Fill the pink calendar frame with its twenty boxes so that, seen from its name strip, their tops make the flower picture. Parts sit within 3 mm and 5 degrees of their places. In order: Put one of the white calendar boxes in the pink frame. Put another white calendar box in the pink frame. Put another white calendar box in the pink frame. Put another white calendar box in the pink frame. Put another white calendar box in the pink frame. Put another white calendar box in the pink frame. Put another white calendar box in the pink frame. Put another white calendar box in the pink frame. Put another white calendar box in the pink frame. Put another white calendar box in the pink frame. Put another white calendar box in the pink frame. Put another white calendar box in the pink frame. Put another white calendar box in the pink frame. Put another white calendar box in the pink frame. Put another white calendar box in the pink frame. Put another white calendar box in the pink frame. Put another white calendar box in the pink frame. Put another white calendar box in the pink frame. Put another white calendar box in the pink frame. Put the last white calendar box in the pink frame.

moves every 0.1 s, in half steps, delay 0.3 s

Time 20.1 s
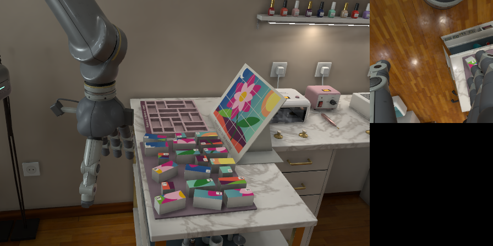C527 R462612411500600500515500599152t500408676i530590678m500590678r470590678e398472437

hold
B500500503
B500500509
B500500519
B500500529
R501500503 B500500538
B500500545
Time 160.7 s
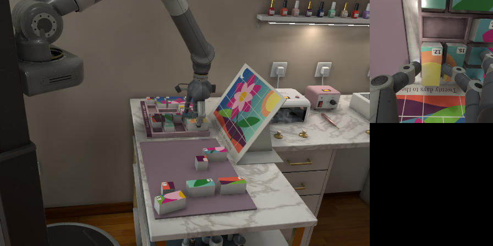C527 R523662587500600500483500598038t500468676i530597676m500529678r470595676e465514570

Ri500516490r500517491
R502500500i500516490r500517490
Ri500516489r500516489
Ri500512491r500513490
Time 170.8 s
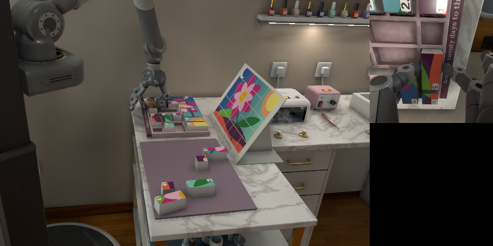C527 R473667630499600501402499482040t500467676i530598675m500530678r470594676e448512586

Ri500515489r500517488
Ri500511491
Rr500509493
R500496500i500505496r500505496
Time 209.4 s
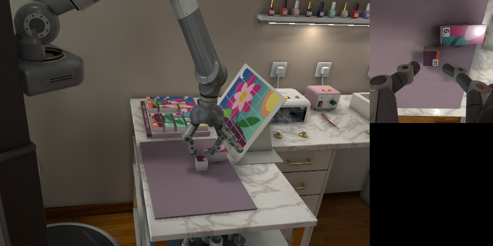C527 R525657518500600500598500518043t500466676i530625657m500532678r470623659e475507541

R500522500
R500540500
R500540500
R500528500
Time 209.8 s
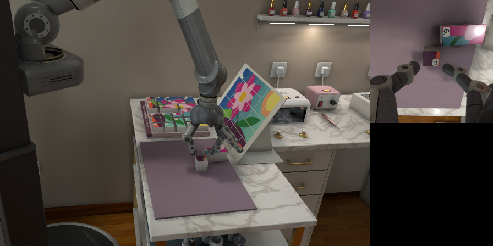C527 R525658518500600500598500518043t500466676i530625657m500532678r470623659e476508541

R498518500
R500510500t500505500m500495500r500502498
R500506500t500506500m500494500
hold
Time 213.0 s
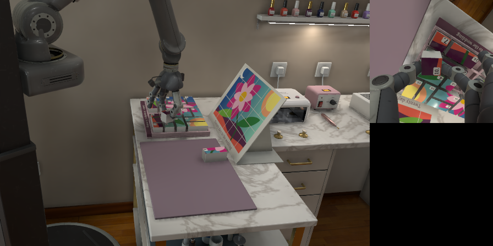C527 R488652590500600500420500560033t500471676i530594676m500527678r470600674e455494562

R456504586502422500500
R464508570502436500500
R475512548500456500500
R486518528502474500500
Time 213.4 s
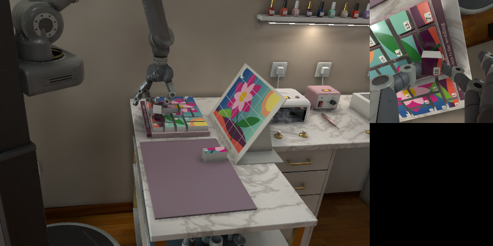C527 R479652608500600500400500506033t500471676i530594676m500527678r470600674e452496569

R494530513502488500500
R498536502
R500526500
R500508500
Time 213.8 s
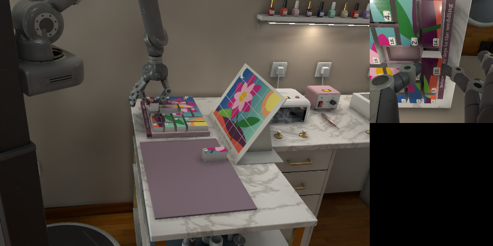C527 R475657616500600500402500482033t500471676i530594676m500527678r470600674e453501573

hold
hold
hold
R500506502498500500500
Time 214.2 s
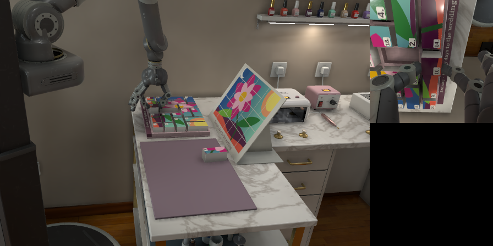C527 R475660616500600500402500482033t500471676i530594676m500527678r470600674e454503574

R500510502496500501500
R502514502
R500516502498500500500
R500520500
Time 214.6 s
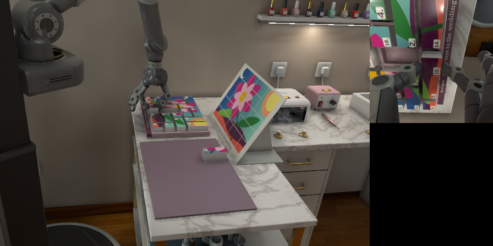C527 R475661616500600499402500482033t500471676i530594676m500527678r470600674e454505576

R500520498
R501520494
R501514496t500506498m500490497r500499500
Rt500502499m500496499
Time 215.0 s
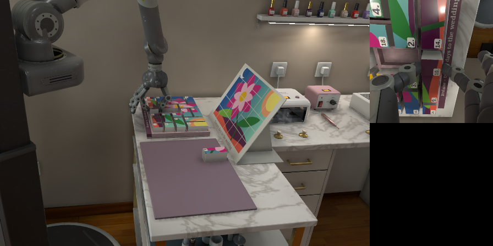C527 R475665617500600498402499482032t500471676i530594676m500527678r470600674e454508577

Rt500499500m500501500r500501500
Rt500498500m500502500r500501500
Rt500497500m500503500
Rt500497500m500503500
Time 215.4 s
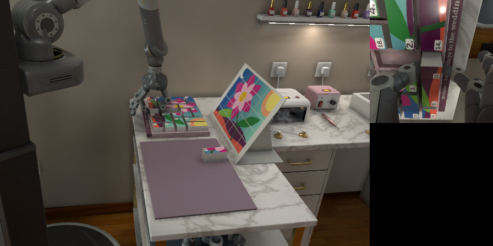C527 R475666617500600498402499482034t500470675i530594676m500527678r470600674e455509578

Rm500502500
Ri500511494m500502500r500509494
Ri500517491r500516489
Ri500517491r500518488
Ri500516490r500515489
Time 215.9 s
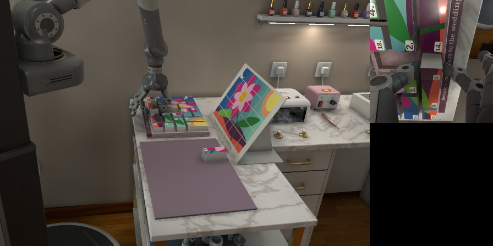C527 R475667616500600498402499482041t500467676i530594676m500531678r470600674e455509578

Ri500514489r500510492
Ri500512491
R500496500r500505496
R500476500i500504497
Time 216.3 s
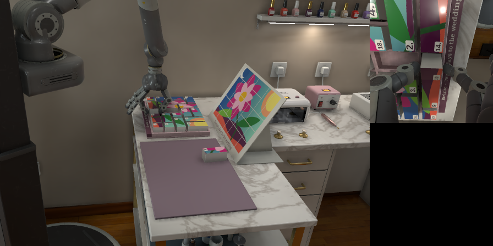C527 R475667616500600498402499482042t500466676i530614665m500532678r470620661e455509578

R500454498t500499500r500504496
R500444498500500498500
R498450502498500498500t500497500m500502500r500501499
R496478513484500498500e464498532
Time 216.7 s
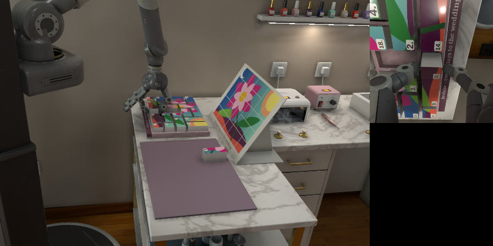C527 R475663616500600498402499482042t500466676i530625657m500532678r470624658e454505576

R495506523467500495500e453536574
R492520528456500492500e451562588
R495522519458500492500e454570582
R499524504473500494500e472554553
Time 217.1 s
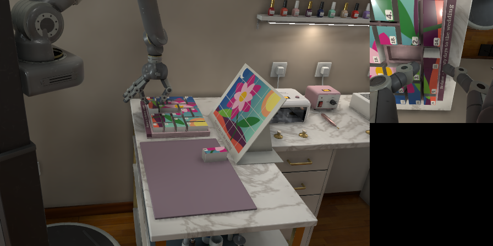C527 R475655617501600490402500482046t500464676i530625657m500533678r470625656e447504581

R501526496
R503524491
R501520492
R499514496
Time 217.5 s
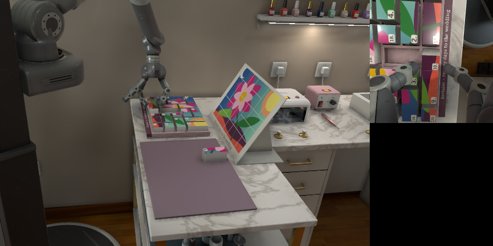C527 R474660620506594467402500482047t500464676i530625657m500534678r470625657e441515593

R500506498t500504500m500496500
R502502498m500495500
Rt500504500
R500500500t500504500m500495500
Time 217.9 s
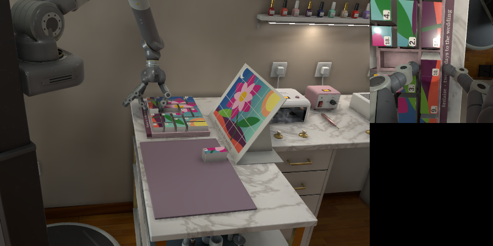C527 R475664618506594467402500482047t500464676i530625657m500534678r470625657e442517593

Rt500504500m500496500
Rt500504500
Rt500501500m500497499r500499501
Rt500505498i500497502m500491497r500495504
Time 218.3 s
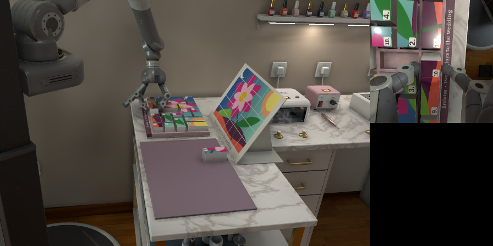C527 R475664618506594467402500482037t500468676i530625657m500528678r470625657e442517593

Rt500508497i500493506m500486495r500493506
Rt500509497i500492507r500493506
Rt500509498i500492506m500486496r500492506
Ri500492506r500492506
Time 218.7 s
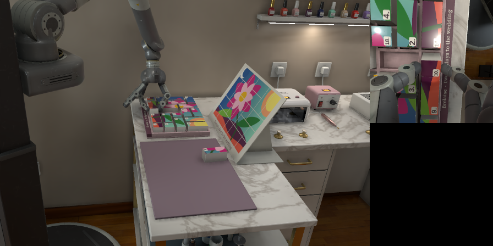C527 R475664618506594467402500482033t500470675i530621660m500526677r470621660e442517593

Ri500492506r500492506
R500492500i500492505r500492505
R500484500i500492505r500492505
R500472500i500496502r500492505
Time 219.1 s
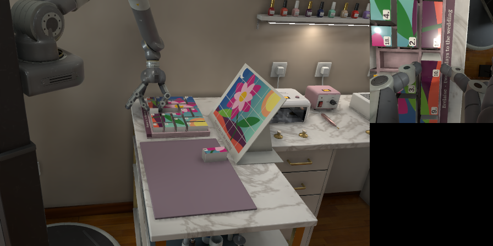C527 R475664618506594467402500482033t500470675i530612667m500526677r470612667e442517593

R500464500i500495503r500492505
R500458500i500495503r500493504
R500458498502500502500i500494503r500496502
R501472496519500503500
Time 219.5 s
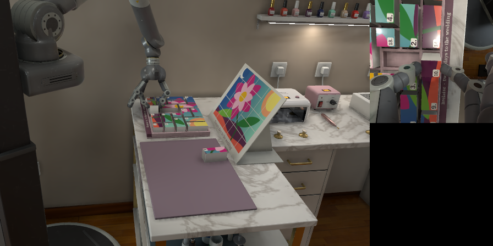C527 R475658618506594467402500482033t500470675i530605672m500526677r470603673e441513592

R503490491535500507500
R502498490542502510500i500497501r500498500
R503496491542502508500
R503490491527500504500i500497501r500497501
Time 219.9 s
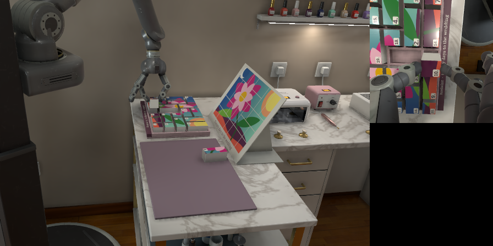C527 R475653618504598480402500482033t500470675i530599675m500526677r470599675e444504583

R502488488
R500504488
R500524490
R503538491
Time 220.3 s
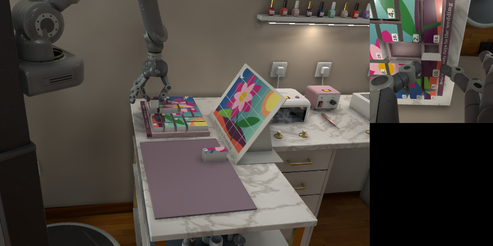C527 R475651616501600500402501482033t500470675i530596676m500526677r470596676e450497572

R501540496
R500526500
hold
R500500500502498500500
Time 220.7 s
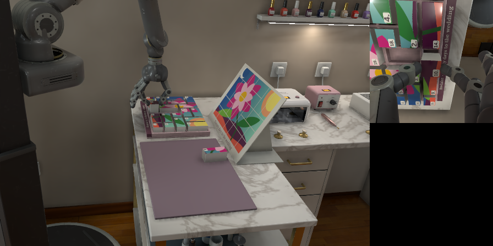C527 R475658615500600500402500482033t500470675i530595676m500526677r470595676e453502574

hold
R500498500500500500500
R500498500
R500500500
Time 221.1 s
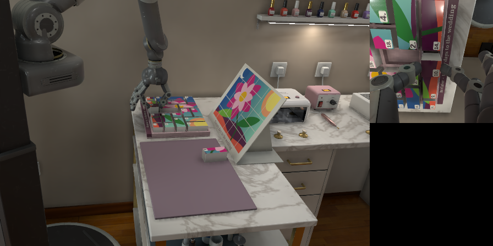C527 R475659615500600500402500482033t500470675i530595676m500526677r470595676e453503574

R500506500
R500512500502500502500
R500516500
R500516498500500500500
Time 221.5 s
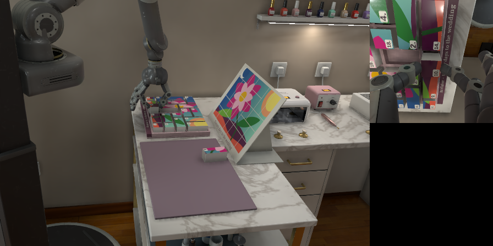C527 R475660615500600500402500482033t500470675i530595676m500526677r470595676e453503574

R500518500
R500520500
R502520498
R502512500t500507498i500499500m500490497r500499500
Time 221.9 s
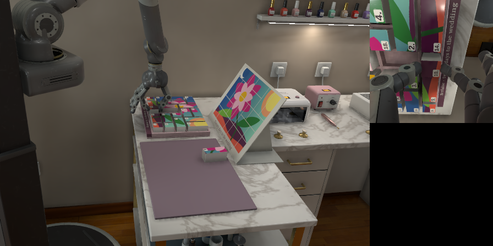C527 R475663615500600501402500482033t500470675i530595676m500526677r470595676e455505575

Rt500502499i500499500m500497499r500499500
Rt500499500i500501500m500501500r500501500
Rt500498500i500501500m500502500r500501500
Rt500497500m500503500
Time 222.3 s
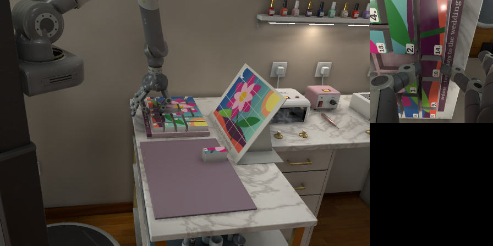C527 R475666615500600501402500482033t500470675i530594676m500526677r470594676e456508576

Rm500502500
hold
Ri500511494m500502500r500511494
Ri500517491r500517491
Ri500517490r500522486
Ri500516489r500516489
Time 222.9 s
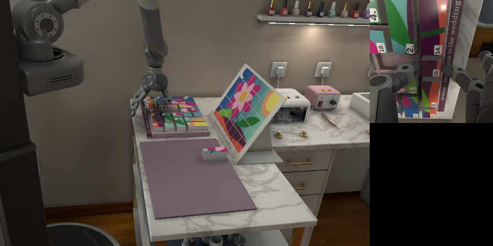C527 R475666615500600501402500482040t500466675i530597675m500530678r470597675e456508576

Ri500513490m500501500r500511491
Ri500510492r500508494
R500496498i500506495
R500476498i500503497r500503497
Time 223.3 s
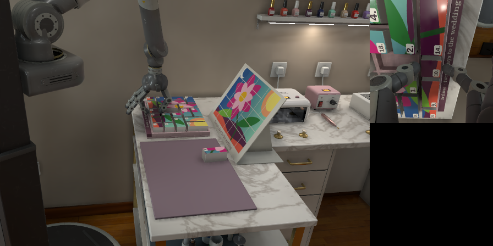C527 R475666615500600501402500482042t500466675i530620661m500531678r470620661e456508576

R500456498
R509448491500506500500r500501499e485460480
R517452477500512500500e490462473
R534468456500524500500
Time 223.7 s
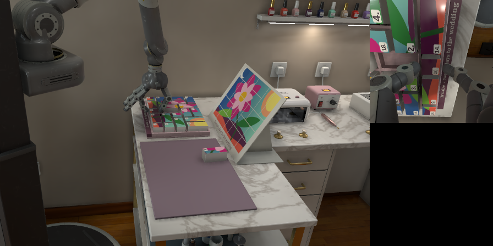C527 R475661614500600501402500482042t500466675i530624657m500532678r470624658e454504574

R553484435500536500500
R568496415500544500500
R580498401500552500500
R583500394500556502500
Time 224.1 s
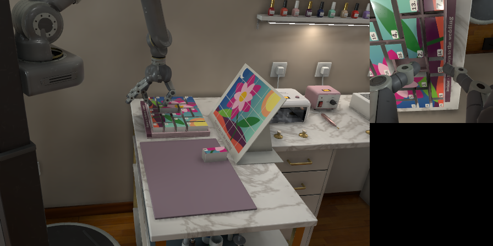C527 R485653603500600501400500504042t500466675i530624657m500532678r470625657e455497566

R583500392498556502500
R583500394498556500500e529506451
R583500396500556498500e527508453
R581500395500556500500e531512451
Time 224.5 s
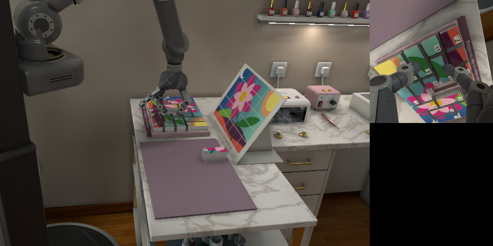C527 R503653579500600500411500545042t500466675i530624657m500532678r470625657e463497553

R583500394500556500500
R583500394500556500500
R582500399500554500500
R571504408498548500500
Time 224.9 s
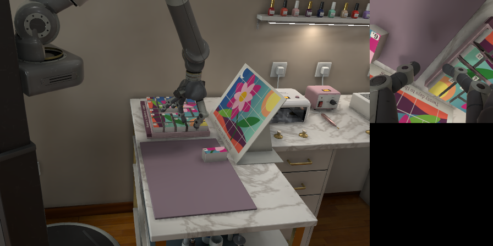C527 R519653559500600500435500576042t500466675i530624657m500532678r470625657e470500542

R558510427498538498500
R539516450500526498500
R524520470500516498500
R512514486
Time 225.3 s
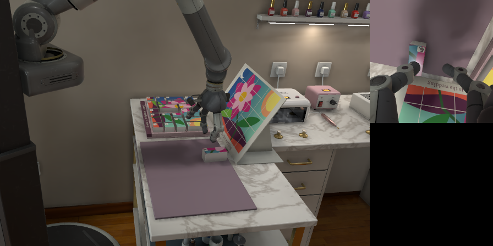C527 R535655539500600500466500594042t500466675i530624657m500532678r470625657e476506533

R503506495500502500500
hold
hold
R500516502
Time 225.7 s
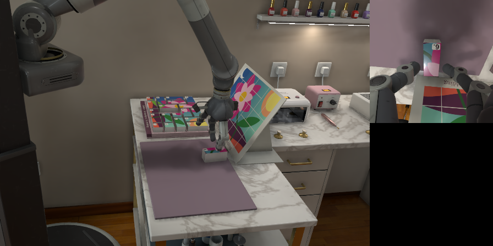C527 R538658535500600500474500597042t500466675i530624657m500532678r470625657e479509531

R498532502
R498536500
R500528500
R500518500
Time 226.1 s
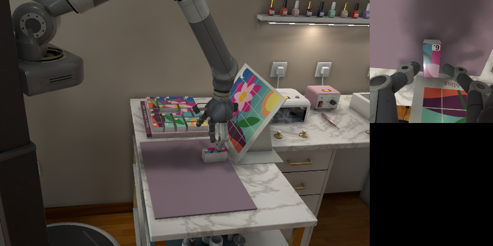C527 R538661535500600500474500596042t500466675i530624657m500532678r470625657e480512531

R498510500t500503500m500497500
R500504500t500504500m500496500
hold
Rt500504500m500496500
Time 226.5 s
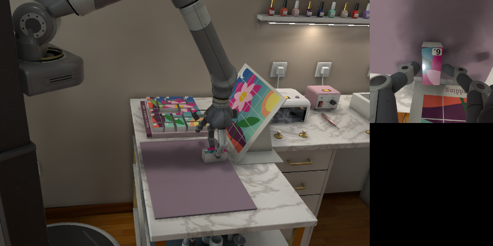C527 R538666535500600500474500597042t500467675i530624657m500532678r470625657e482515531

Rt500501500i500499501r500499501
Rt500504499i500495504m500492498r500494505
Rt500508498i500493506m500486496r500493506
Ri500492506r500493506
Rt500510497i500492506m500486496r500492506
